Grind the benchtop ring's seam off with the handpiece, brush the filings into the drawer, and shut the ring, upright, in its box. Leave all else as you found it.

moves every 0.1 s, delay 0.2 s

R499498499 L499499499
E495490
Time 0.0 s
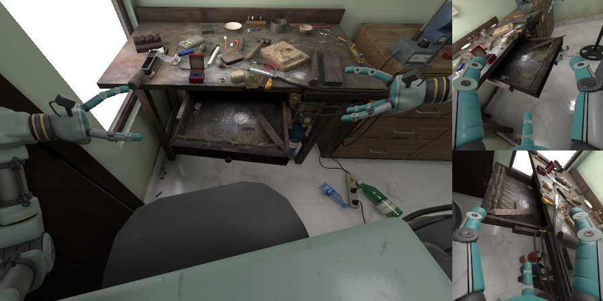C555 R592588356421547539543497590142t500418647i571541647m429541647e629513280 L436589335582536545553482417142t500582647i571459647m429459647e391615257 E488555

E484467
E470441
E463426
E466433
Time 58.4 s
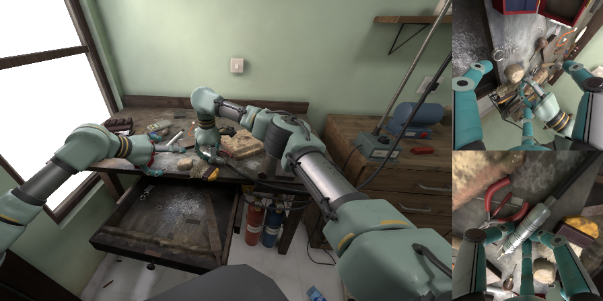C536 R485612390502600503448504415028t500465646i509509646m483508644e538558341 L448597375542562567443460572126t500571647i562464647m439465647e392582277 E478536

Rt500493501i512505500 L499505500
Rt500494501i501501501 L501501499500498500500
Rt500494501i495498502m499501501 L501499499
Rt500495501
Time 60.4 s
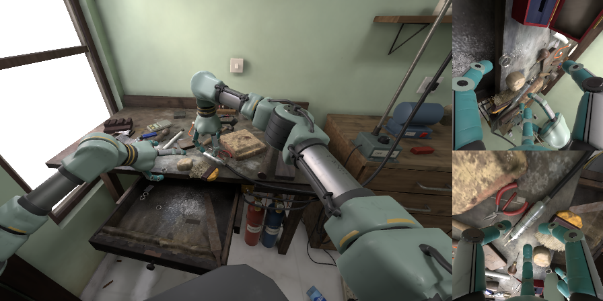C536 R487599390503600504448505415046t500463647i525514646m476514647e538551341 L448600375535562571436461566126t500571647i562464647m439465647e392584277 E478536

R574483507501495487500t500509497i486492495m514492494
R577487507501495487500t500504500i498499500m501499500 L501499500
R577488507501495487500t500503501m498501501
R577488506501495487500t500501502
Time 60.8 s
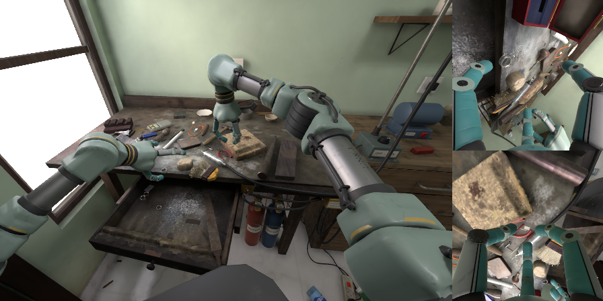C536 R513589393518598506455513412024t500475645i516509644m485509644e553543341 L448600376535562571436461566126t500571647i562464647m439465647e392584277 E478536

R577489505501495487500t500505498i494496497m506497497
R577490504502495487500t500513495i483490492m517490492
R577493503502496488500t500500501i502501501m498501501e542500490
R577494502501496488500t500496502e541501488
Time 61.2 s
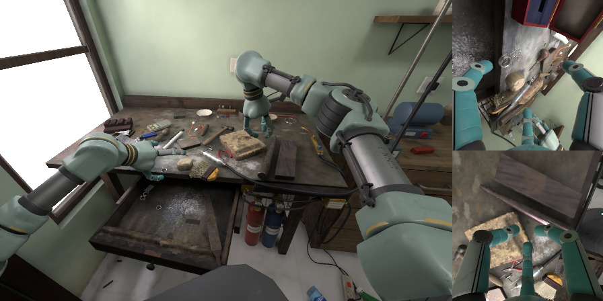C536 R542585396533594509463521409018t500480644i513508643m486508643e570542339 L448600376535562571436461566126t500571647i562464647m439465647e392584277 E478536

R577496501501496489500e540503487
R577497500501496489500e540509485
R578497500501497490500e538515485
R578496500501497490500
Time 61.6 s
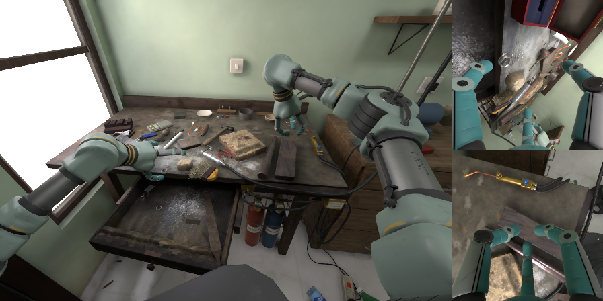C536 R567584397543589512470527408030t500476646i520511646m480511646e582542335 L448600376535562571436461566126t500571647i562464647m439465647e392584277 E478536

R578497499501496489500
R577497499502496489500
R577497499502496489500
R577497500502496489500
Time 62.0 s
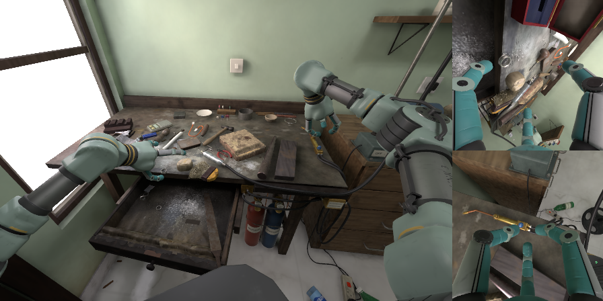C536 R599583397555582516480532407032t500476646i521512647m479512647e600549327 L447600376535562571436461566126t500571647i562464647m439465647e392584277 E478536

R576497500501496489500
R574497500501496490500
R566496499501496491500
R556497499501497492500
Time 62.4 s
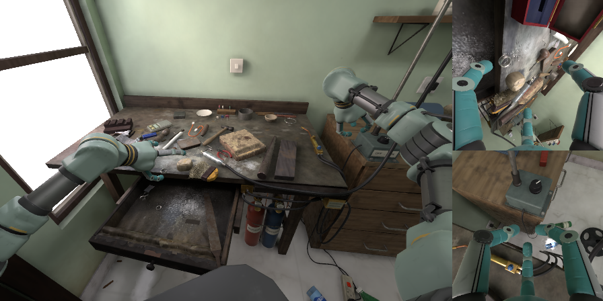C536 R624583398563575519487535407032t500476646i521512647m479512647e607552321 L447600376535562571436461566126t500571647i562464647m439465647e391584277 E478536

R540497499501498494500
R527497499501498496500
R513497499
R505498499501499499500
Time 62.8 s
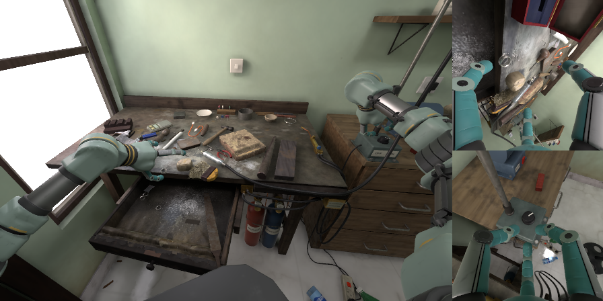C536 R645582398569569522493536407032t500476646i521512647m479512647e613554316 L447600376535562571436461566126t500571647i562464647m439465647e391584277 E478536

hold
hold
R499498498
hold
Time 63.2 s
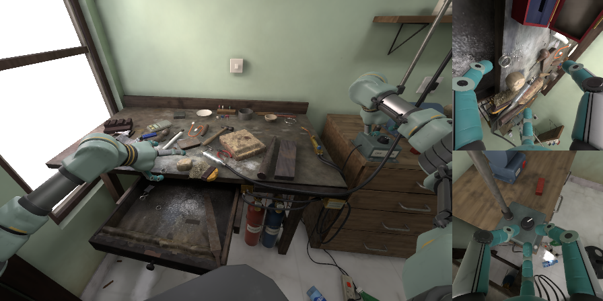C536 R647582399570568523495537407032t500476646i521512647m479512647e614555316 L447600376535562571436461566126t500571647i562464647m439465647e391584277 E478536

hold
hold
hold
R498497498
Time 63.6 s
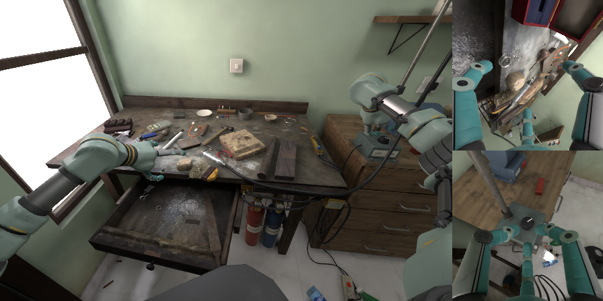C536 R647582398570568523495537407032t500476646i521512647m479512647e614555316 L447600376535562571436461566126t500571647i562464647m439465647e391584277 E478536

R497497497
hold
R499498498
hold
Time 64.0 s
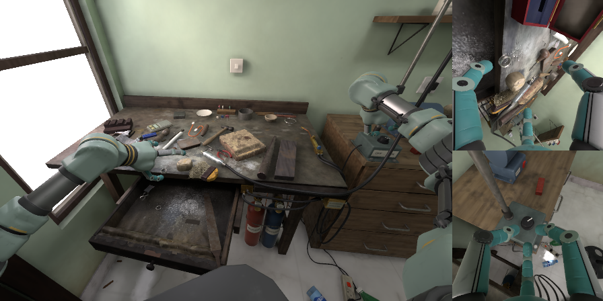C536 R646582398569568523495537407032t500476646i521512647m479512647e614554315 L447600376535562571436461566126t500571647i562464647m439465647e391584277 E478536

hold
hold
hold
R504503498
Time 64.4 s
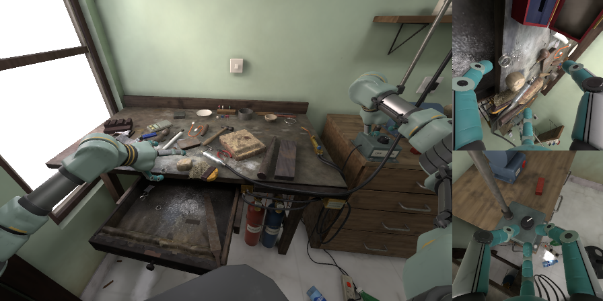C536 R646582398569568523495537407032t500476646i521512647m479512647e614555315 L447600376535562571436461566126t500571647i562464647m439465647e391584277 E478536

R511508497
R519516496
R523519497
R522518499
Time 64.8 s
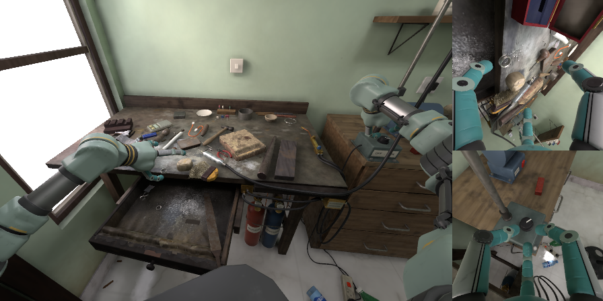C536 R649584398570568523494537407032t500476646i521512647m479512647e614555315 L447600376535562571436461566126t500571647i562464647m439465647e392584277 E478536

R519513501
R514507504
R511503505
R508500504
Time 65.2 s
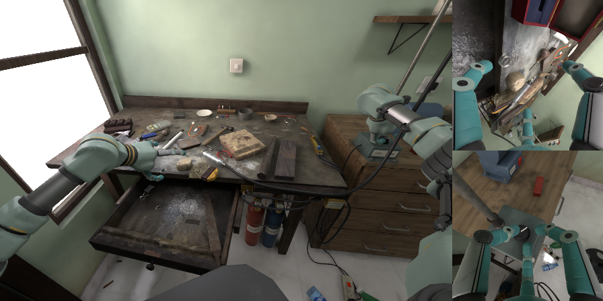C536 R657591398569568523494537407032t500476646i521512647m479512647e615557314 L447600376535562571436461566126t500571647i562464647m439465647e391584277 E478536

R508500502
R507500501m499496500
R505500500
R504499500m497495501
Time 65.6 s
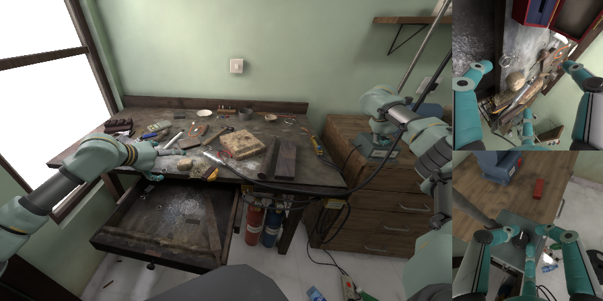C536 R660592400570568522494536407032t500476646i521512647m483517646e614557316 L447600376535562571436461566126t500571647i562464647m439465647e392584277 E478536

R504498500m496494501
R504498500m495494501
R504498501m494493501
R503498503m494493501
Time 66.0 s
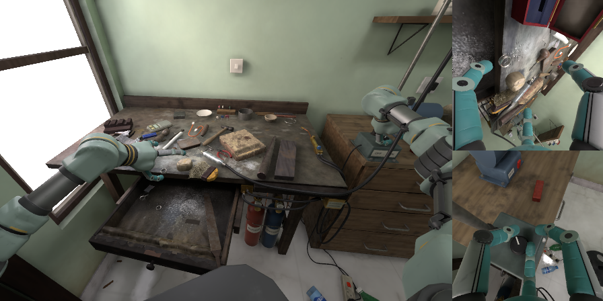C536 R663592400570568523495536407031t500476646i521512647m483516646e613557316 L447600376535562571436461566126t500571647i562464647m439465647e392584277 E478536

R503498504m493492501
R501498505m493492501
R500498506501500500500m492491501
R499498507
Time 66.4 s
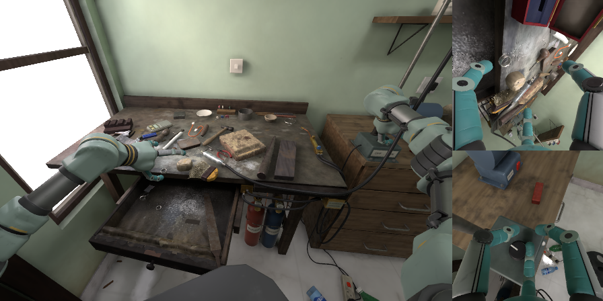C536 R665592400570568522495536407031t500476646i521512647m482515646e612557317 L447600376535562571436461566126t500571647i562464647m439465647e391584277 E478536

R500498508m492490500
R503499507
R507498505
R510494501m495485499
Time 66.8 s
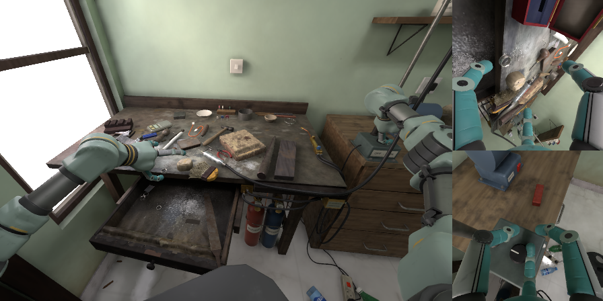C536 R666591402570568522495535407035t500476646i521512647m479520647e609557321 L447600376535561571436461566126t500571647i562464647m439465647e392584278 E478536

R510490498m497483499
R505482494m499481498
R496477491m501480497
R478478490m501485497
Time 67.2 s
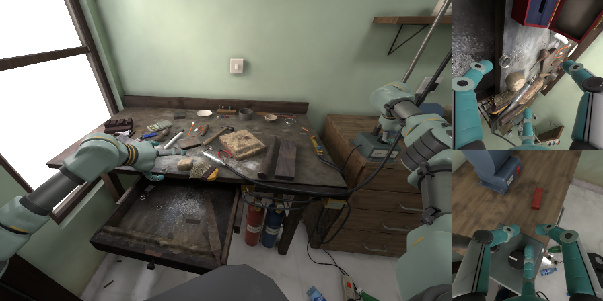C536 R670590401569569522495535407036t500476646i521512647m474516648e609556321 L447600376535562571436461566126t500571647i562464647m439465647e392584277 E478536

R464483488m504502500
R456489489m504510501
R456492490m503511501
R463494492m502507501e500497499
